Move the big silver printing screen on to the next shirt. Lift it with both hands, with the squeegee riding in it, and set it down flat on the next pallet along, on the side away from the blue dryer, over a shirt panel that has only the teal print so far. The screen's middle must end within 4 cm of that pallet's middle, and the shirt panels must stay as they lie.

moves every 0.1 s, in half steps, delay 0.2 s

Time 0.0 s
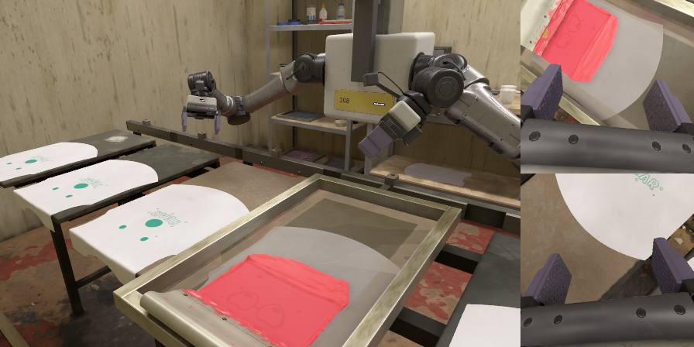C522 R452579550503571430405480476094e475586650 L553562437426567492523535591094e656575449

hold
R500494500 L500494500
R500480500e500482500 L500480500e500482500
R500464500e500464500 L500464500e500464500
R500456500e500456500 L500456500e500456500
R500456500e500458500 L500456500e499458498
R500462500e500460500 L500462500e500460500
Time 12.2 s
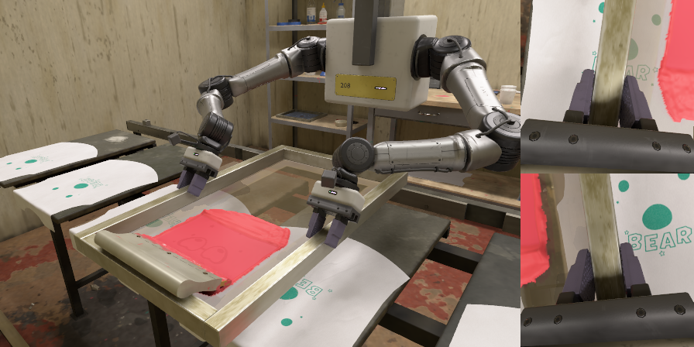C522 R449600480459577451423500564031e461554585 L526600416459577451423500564031e624563448

R445492547 L443492547e447506514
R445490547 L443492547e449504516
R445490547 L443494547501500502500e447504517
R445492547 L444494548e447504520
R445494547498502501500 L444494548e446504523
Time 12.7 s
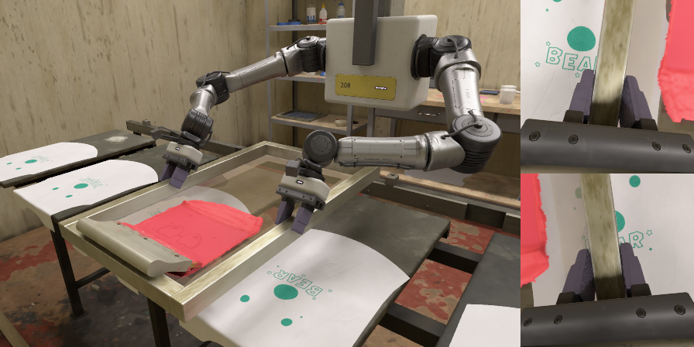C522 R434600494459577451423500564031e457552598 L511600430459577451423500564031e609565452

R445494547 L441494548e445502524
R445494547 L441496548e445502527
R445492547 L442494549500500503500e443500528
R445492547 L442494549e446500531
R445496547 L442496549e444496533
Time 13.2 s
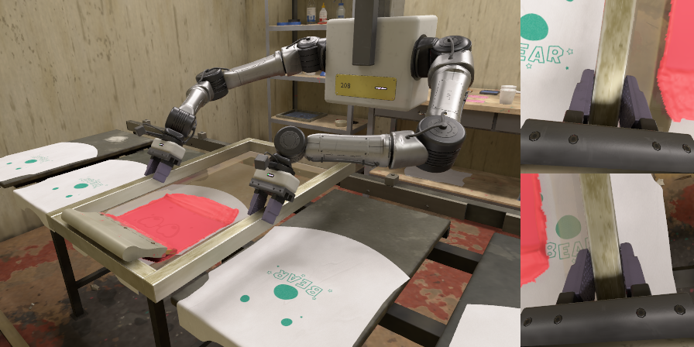C522 R419601508459577451424500565031e456550609 L496601443459577451424500565031e594566459

R445498547 L444498548e443482528
R448500544 L446500544e446480528
R456510535 L453510538e455482527
R466522528 L463522530e465486523
R480530516 L478528518500500500500e475500520
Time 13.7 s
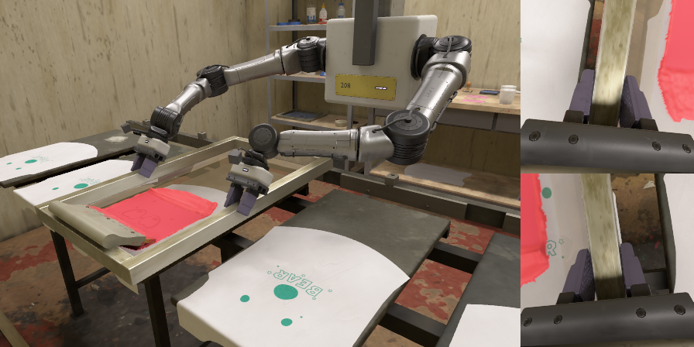C522 R405603521458576451424500565031e456549616 L481603456458577451424500565031e580563468

R489532506 L486530509e488510517
R494528499 L494530502e492512512
R497524497 L496524501e495504507
R497516497 L496518501e494496502
R497512497 L497512500e493496501
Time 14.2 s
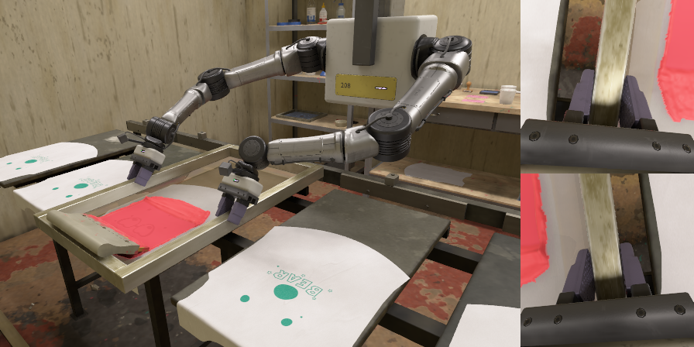C522 R401614524458576451424500565031e457553615 L478613460458577451424500565031e576564472

L497502500e499496498
R499496498 L497496500e499496498
Le497500500
hold
R500502497502500499527 L497502500500500500527
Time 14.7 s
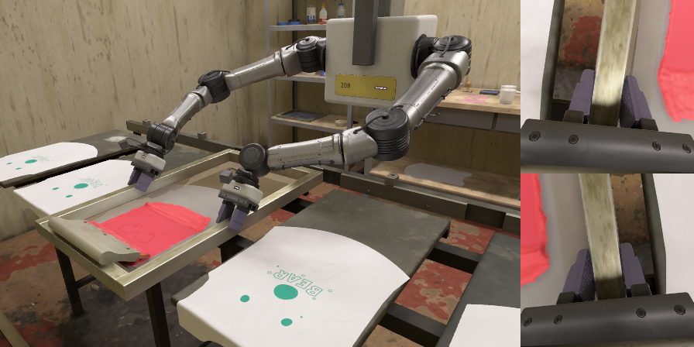C522 R401616524458576451424500565031e457554615 L477616460458576451424500565031e576564472

hold
R500502497
hold
hold
hold
hold
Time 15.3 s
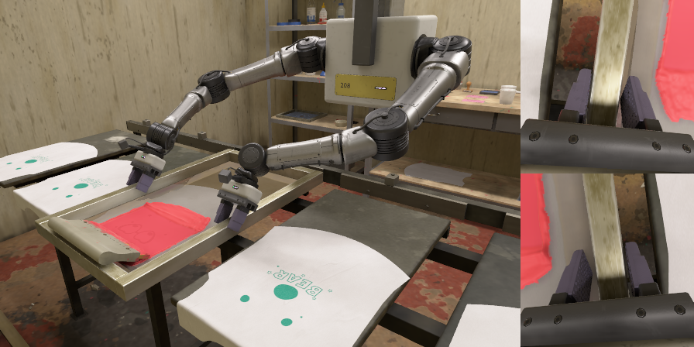C522 R401616523458576451424500565050e457554614 L476616460458576451424500565046e576564473

hold
R498498501500500500508 L502498499500500500508
R502484506 L503484503
R508464509 L508464509
R516440520 L516442520
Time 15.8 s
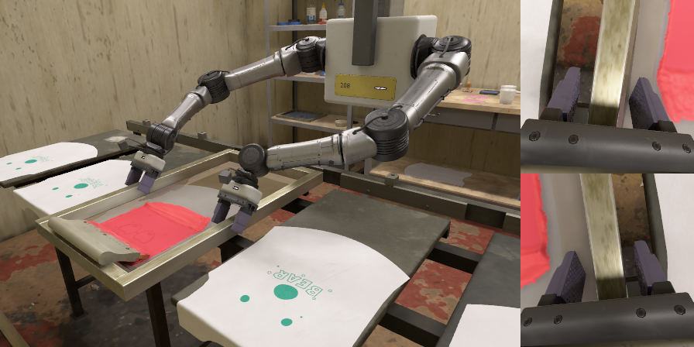C522 R401616524458577451424500565058e457553615 L477616460458576451424500565058e576564472

R525426531 L527426530
R538422547 L538422544
R547424555 L546424553e520466468
R551434559 L549434558
R548444556 L549444558
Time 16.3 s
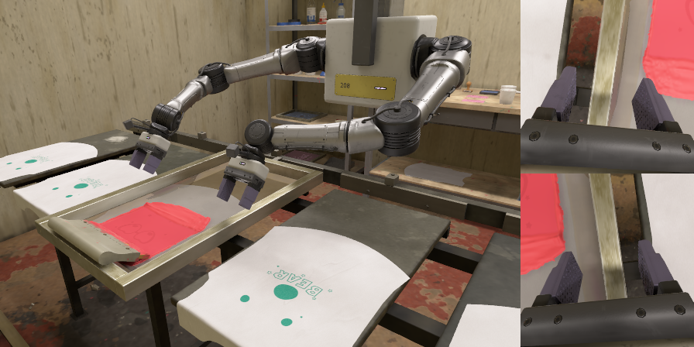C522 R408598532458576451424500565066e457544631 L484598468458576451424500565066e582556464

R539460545 L539458548
R528472534 L528472531
R514486517 L514488517
R504496505
L500500500
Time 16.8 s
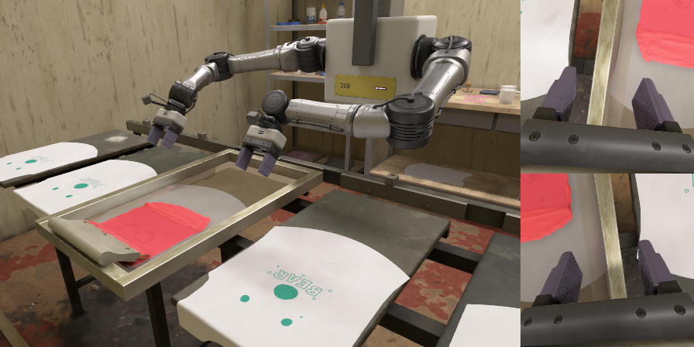C522 R419586545458576451424500565066e461538645 L495586480458576451424500565066e584553460

hold
hold
hold
hold
hold
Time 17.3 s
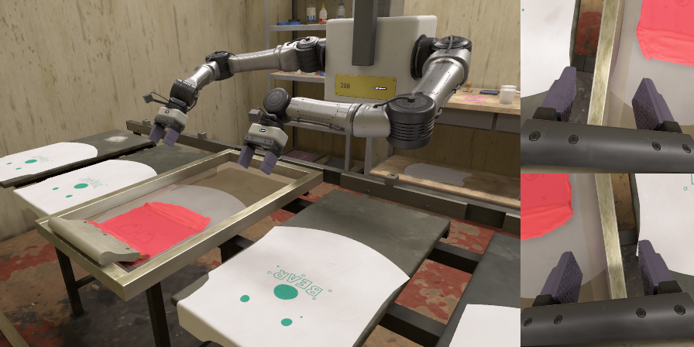C522 R419586545458577451424500565066e461538645 L495586480458576451424500565066e584553460

hold
hold
hold
hold
hold
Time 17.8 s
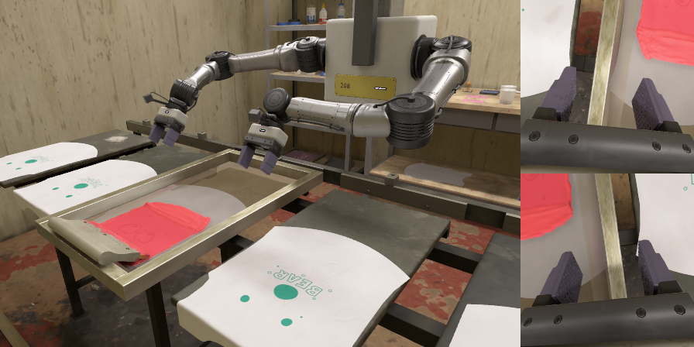C522 R419586545458577451424500565066e461539645 L495586480458576451424500565066e584553460

done
